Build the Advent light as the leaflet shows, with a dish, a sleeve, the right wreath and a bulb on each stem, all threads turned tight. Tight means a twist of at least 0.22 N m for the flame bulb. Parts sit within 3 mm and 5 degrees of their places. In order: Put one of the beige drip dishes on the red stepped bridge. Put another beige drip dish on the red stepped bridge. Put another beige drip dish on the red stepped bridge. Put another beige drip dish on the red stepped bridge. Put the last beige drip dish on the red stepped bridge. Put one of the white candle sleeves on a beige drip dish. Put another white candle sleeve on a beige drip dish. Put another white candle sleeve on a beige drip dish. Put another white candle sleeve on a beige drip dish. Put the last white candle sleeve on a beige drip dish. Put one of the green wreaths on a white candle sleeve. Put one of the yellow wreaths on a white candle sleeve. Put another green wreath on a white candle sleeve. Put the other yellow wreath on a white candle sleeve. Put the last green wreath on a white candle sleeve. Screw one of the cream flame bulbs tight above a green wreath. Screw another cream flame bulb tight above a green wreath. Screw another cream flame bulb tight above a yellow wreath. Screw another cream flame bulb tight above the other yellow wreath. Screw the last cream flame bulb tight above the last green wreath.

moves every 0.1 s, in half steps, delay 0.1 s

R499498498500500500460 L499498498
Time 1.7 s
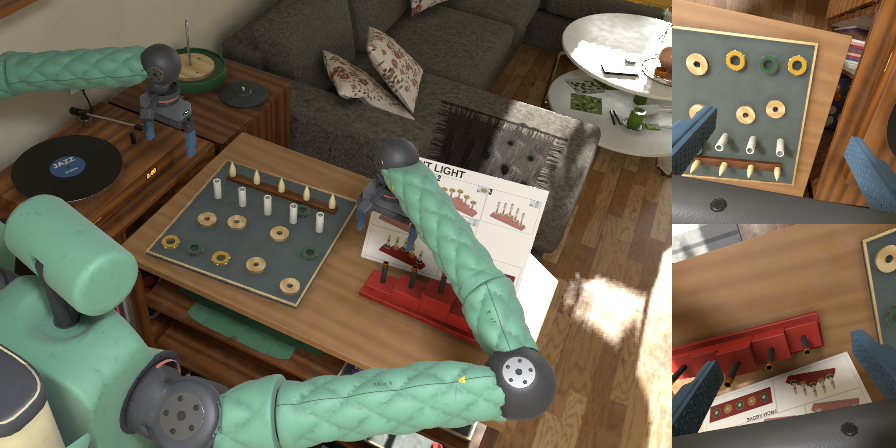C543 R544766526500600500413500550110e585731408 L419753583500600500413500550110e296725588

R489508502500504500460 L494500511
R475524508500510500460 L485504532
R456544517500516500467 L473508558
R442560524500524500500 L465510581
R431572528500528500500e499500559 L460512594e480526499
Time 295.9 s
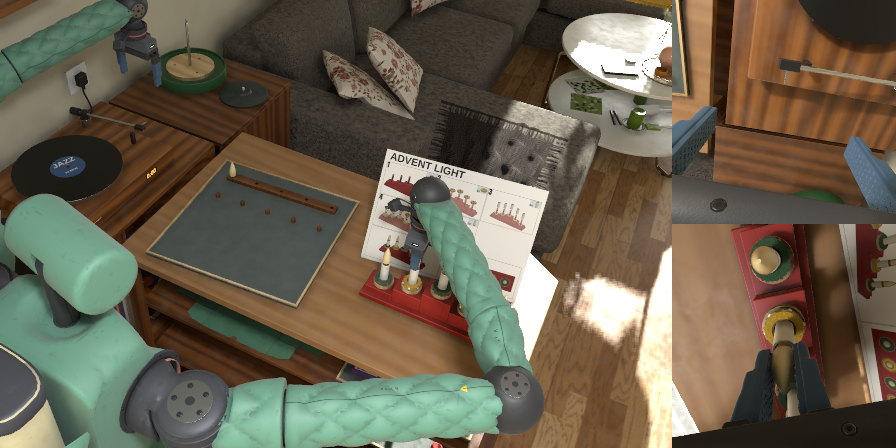C543 R568803541499600500561500580018e590755416 L382768679500600500413500550110e294739591

R500498497500604500500
R500498497500604500500e499498514
R502498499499604498500
R502498499499606498500e499496514
R500498497500604500500
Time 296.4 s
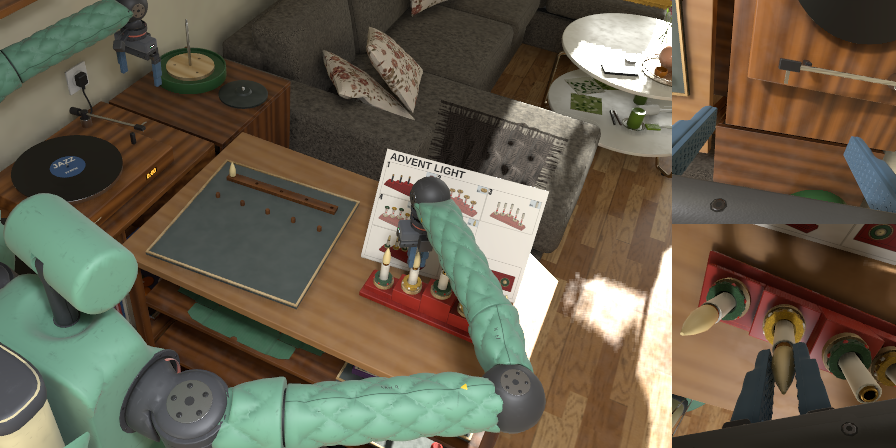C543 R568803541500600500600500492018e590754416 L382768679500600500413500550110e294739591

R500498497500604500500
R500498497499604498500e499494514
R502498499500604500500
R502498499500604500500
R502498499499606498500e499496514
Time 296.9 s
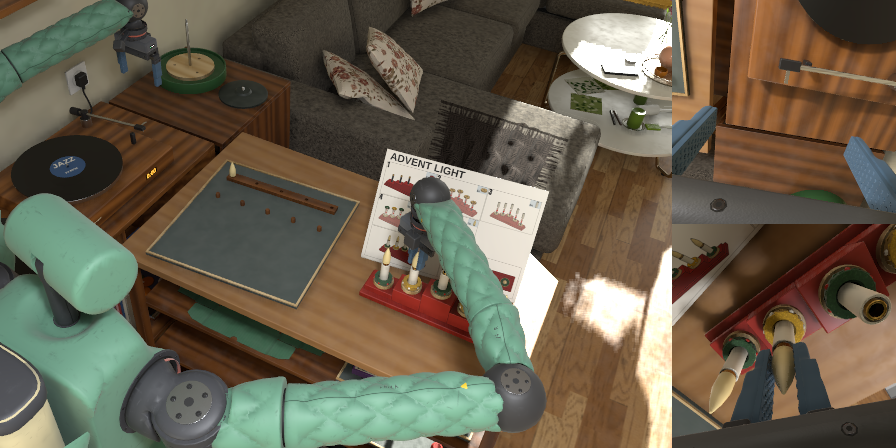C543 R568803541500600500549500413018e589753416 L382768679500600500413500550110e294739591

R500498497500608500500
R500498497500604500500
R500498497500606500500e499498517
R500498497500604500500
R502498499500606500500e499496514
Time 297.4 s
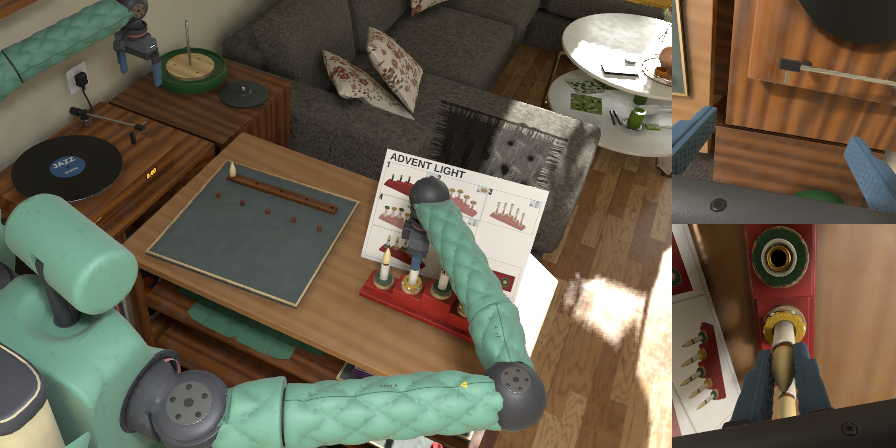C543 R568803541500600500452500412018e589752416 L382768679500600500413500550110e294739591

R502498499500598500500
R500498497500562500500
R500498497500522500500
hold
hold
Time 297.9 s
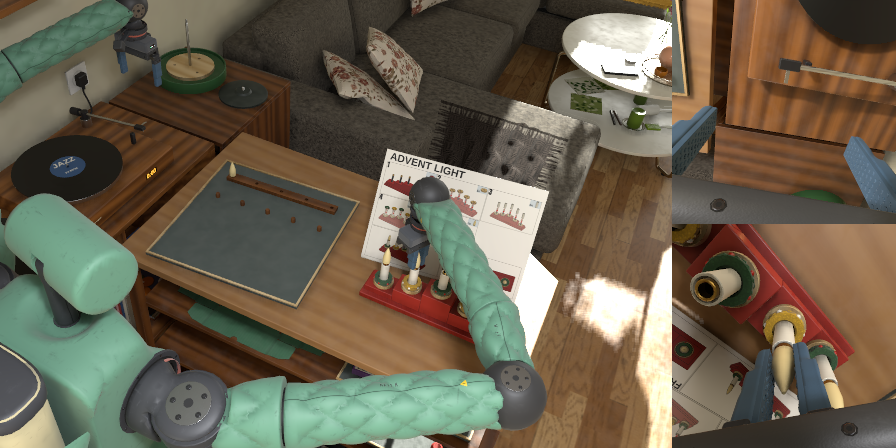C543 R568803541500600500417500444018e589751416 L382768679500600500413500550110e294739591

R500498497500498500510
R500498497500498500508
R500498497500500500500
hold
R499498498500492500500
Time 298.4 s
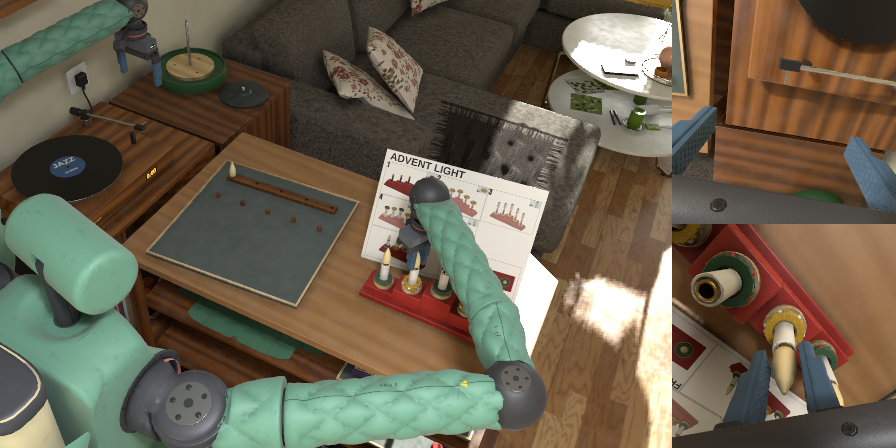C543 R568803541500600500417500444026e589752416 L382768679500600500413500550110e294739591

R499498498500456500500e499498514
R500496500500416500500
R500496500500398500500
R500498497500396500500
R500498497500394500500e501506513
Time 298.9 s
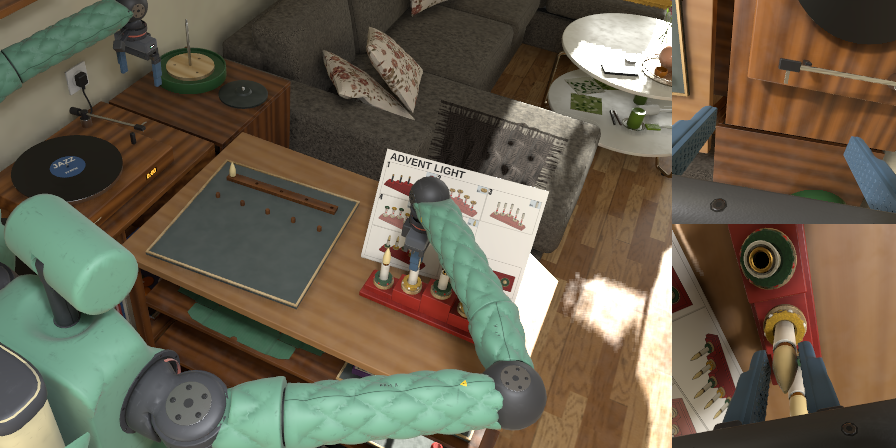C543 R568803541500600500466500406026e589752416 L382768679500600500413500550110e294739591

R499496498500394500500
R499496498500394500500
R500498497500394500500e499502511
R500498497501396502500
R499496498501394502500
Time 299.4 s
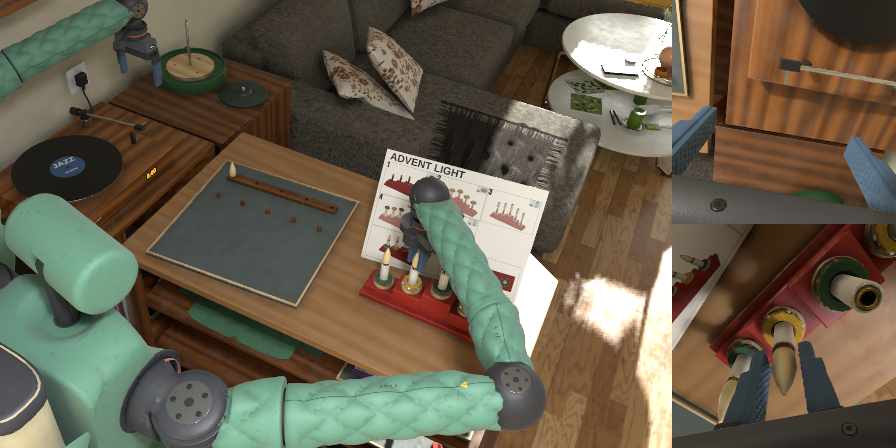C543 R568803541500600500568500427026e589753416 L382768679500600500413500550110e294739591

R499496498500394500500
R500498497500394500500e501506513
R500498497500394500500
R500498497500394500500
R499498498500396500500e499502514
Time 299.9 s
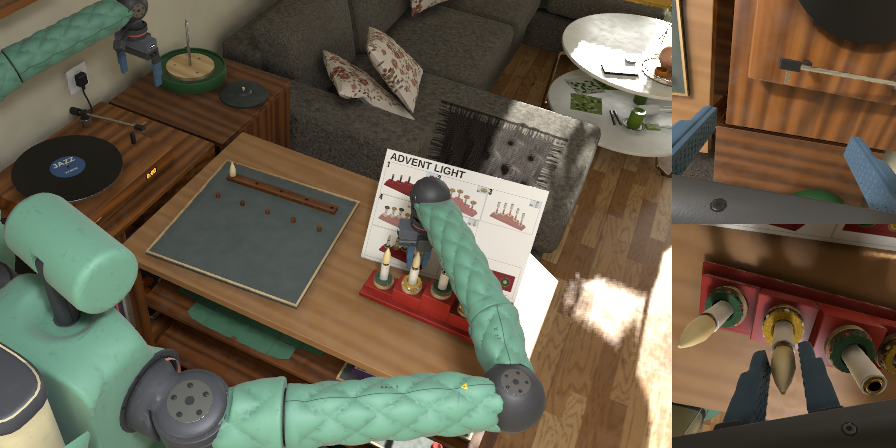C543 R568803541500600500600500508026e590754416 L382768679500600500413500550110e294739591

R499498498500394500500
R500496497500394500500
R500496497501394502500
R500498497501396502500e499502514
R500498497500394500500
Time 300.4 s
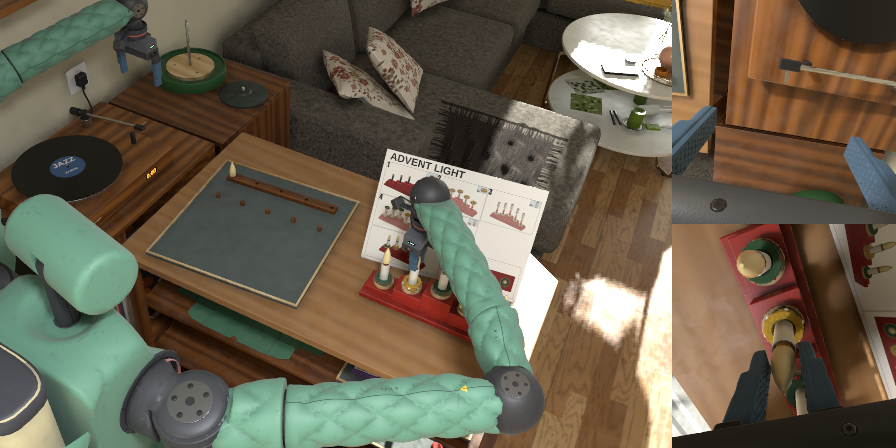C543 R568803541500600500537500593026e590755416 L382768679500600500413500550110e294739591

R499496498500396500500
R499498498500396500500
R499498498500394500500e501506513
R500498497500396500500
R500496497500394500500e499502517
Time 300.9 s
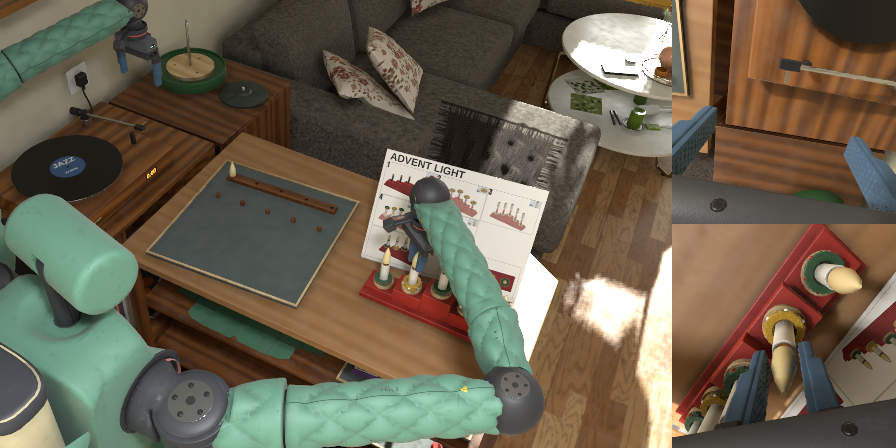C543 R568803541500600500442500581026e590757416 L382768679500600500413500550110e294739591

R500498497500396500500
R500496500500394500500
R500498500500402500500e501504513
R499498498500438500500
hold
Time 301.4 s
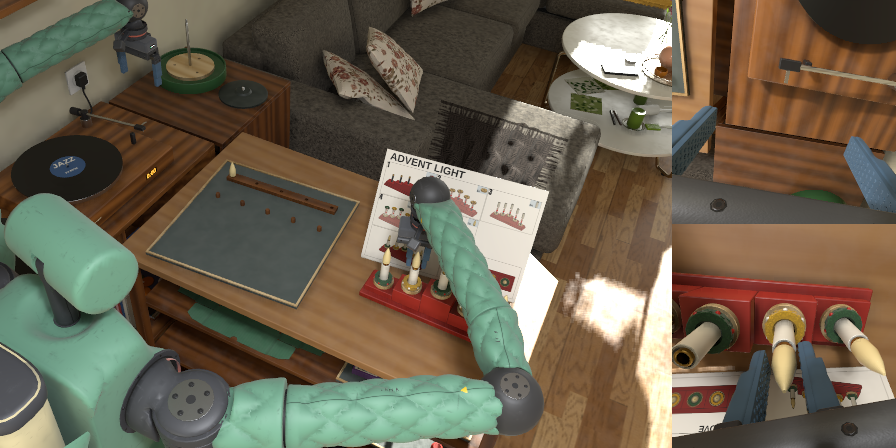C543 R568803541500600500401500511026e590757417 L382768679500600500413500550110e294739591

R500500497500498500500
R500498497500500500483
hold
hold
hold
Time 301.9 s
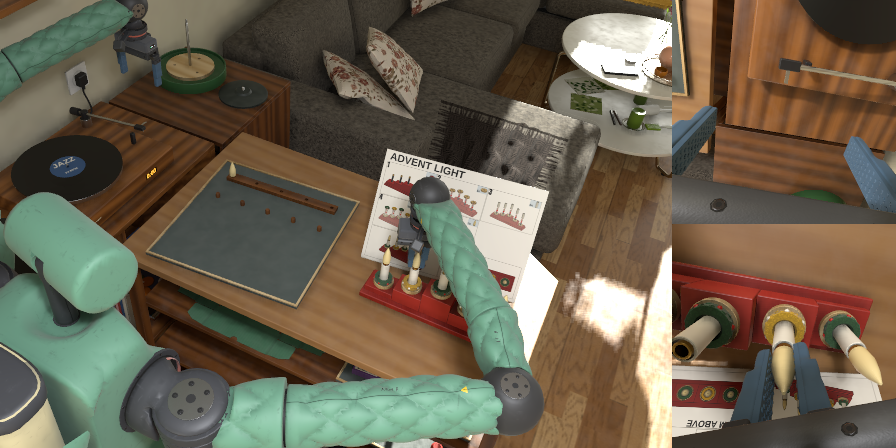C543 R568803541500600500400500508018e590757417 L382768679500600500413500550110e294739591

R500496497500508500500
R500496497500546500500
R500496497500584500500e499500511
R500496497500602500500
R500496497500606500500e499498511
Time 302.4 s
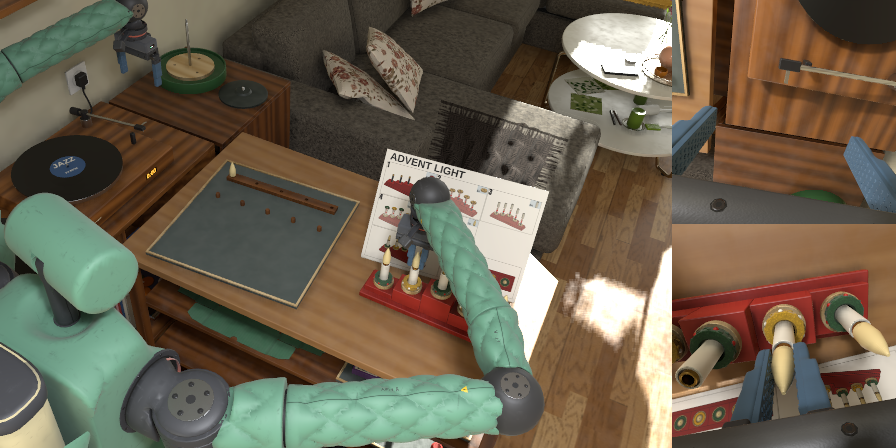C543 R568803541500600500413500549018e590757416 L382768679500600500413500550110e294739591

R500496497500604500500
R500496497502604499500
R500496497500604500500e499496511
R500496497500606500500
R499496498500604500500
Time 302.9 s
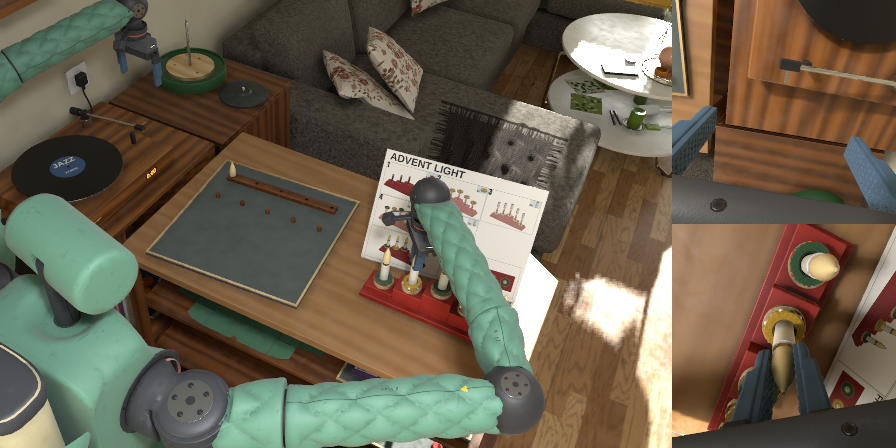C543 R568803541499600500494500600018e590756416 L382768679500600500413500550110e294739591

R499496498500604500500e499498514
R500496497500608500500
R500496497500604500500
R500496497499606498500e499496514
R500496500499606498500
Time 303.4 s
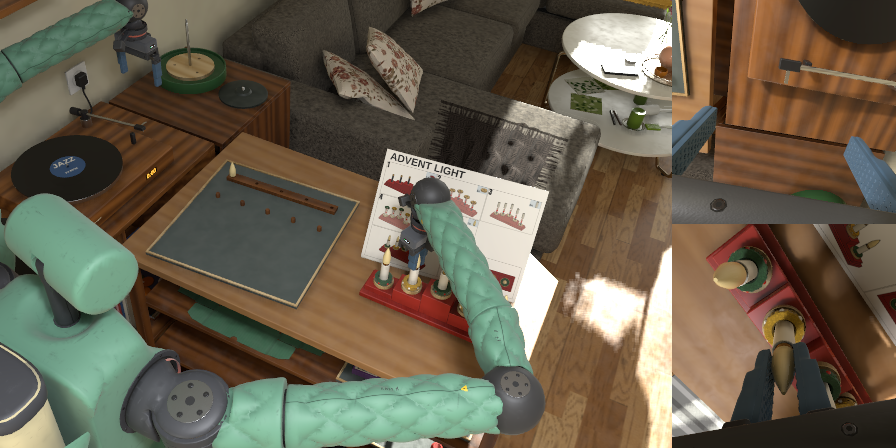C543 R568803541499600500580500560018e590755416 L382768679500600500413500550110e294739591

R500496500500606500500
R500496497500604500500e499498514
R500496497500604500500
R502496499500604500500
R502496499499604498500e499496517
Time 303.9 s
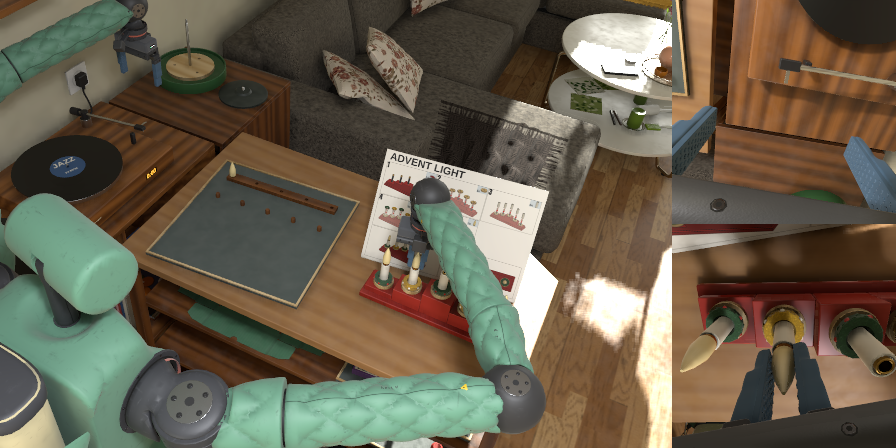C543 R568803541500600500593501464018e590754416 L382768679500600500413500550110e294739591

R502496499500606500500
R502496499500606500500e499494511
R500498497500606500500
R500498497500602500500
R502496499500604500500e499498514
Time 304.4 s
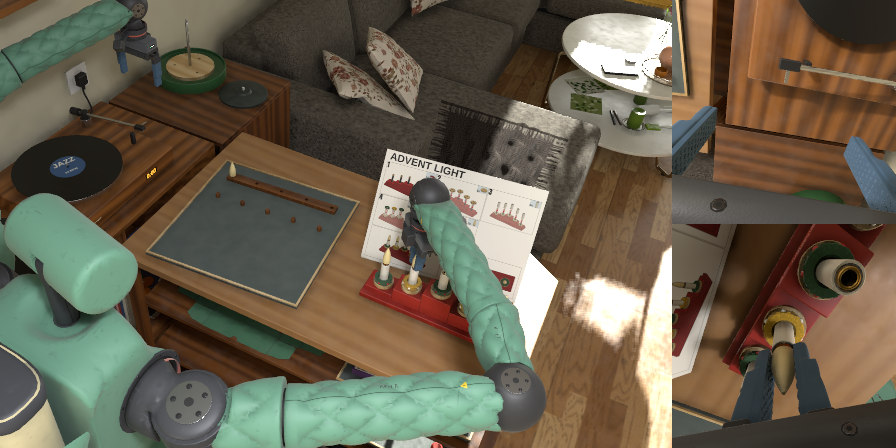C543 R568803541500600500510500401018e589753416 L382768679500600500413500550110e294739591

R502496499500604500500
R502496499500606500500e499496514
R502496499500604500500
R502496499500600500500
R500496497500560500500
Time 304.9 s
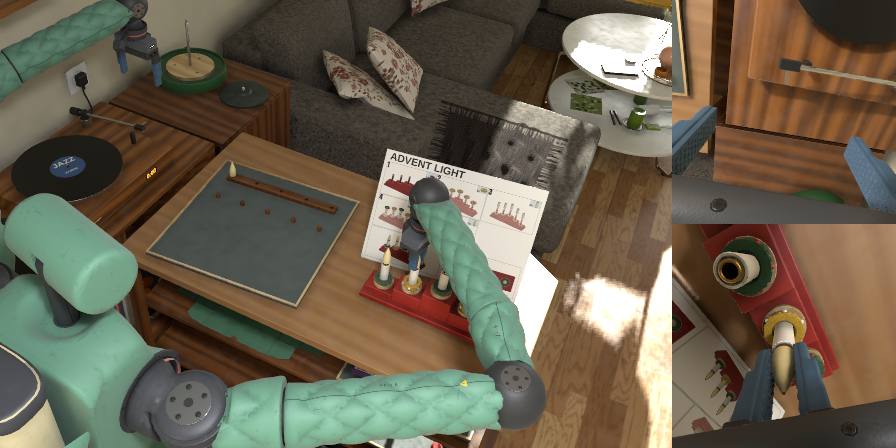C543 R568803541500600500423500436018e589752416 L382768679500600500413500550110e294739591

R500496497500520500500
hold
hold
R502496499500500500510
R502496499500500500508
hold
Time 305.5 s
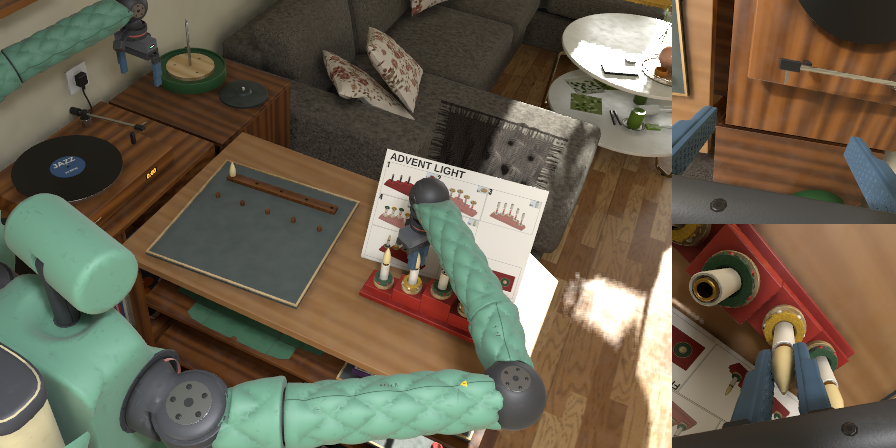C543 R568803541500600500417500444022e589752416 L382768679500600500413500550110e294739591

hold
R499498498500476500500e499496511
R499498498500432500500
R497498497500402500500
R499498496500396500500e499504514
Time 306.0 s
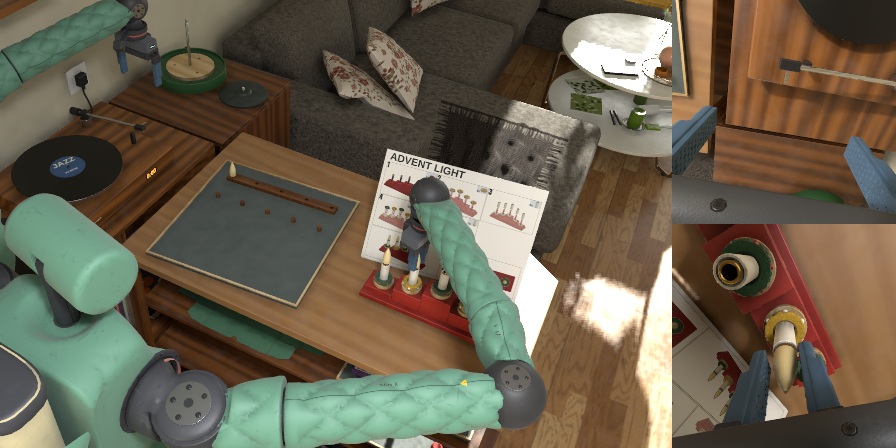C543 R568803541500600500450500413026e589752416 L382768679500600500413500550110e294739591

R500498497500396500500
R500496500500394500500
R499498498500392500500
R500498497501394502500e501506510
R500498497501392502500
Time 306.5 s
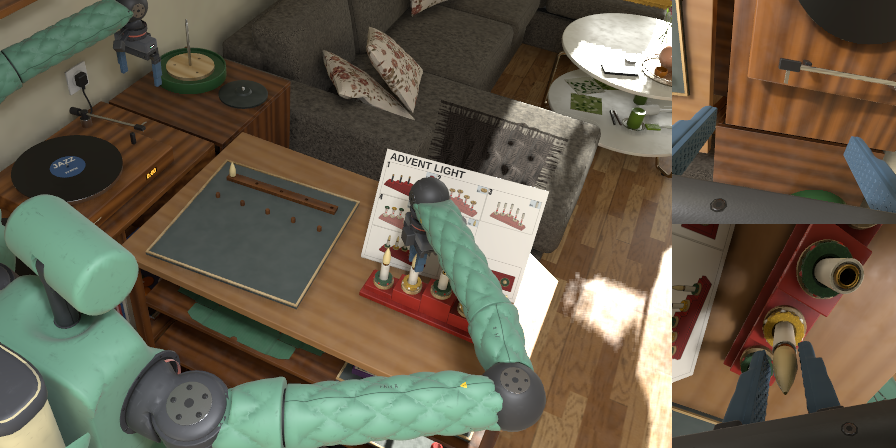C543 R568803541500600500537500407026e589753416 L382768679500600500413500550110e294739591

R500498497500392500500
R499498498500392500500e499502514
R499496498500392500500
R500496497500394500500
R500498497500396500500
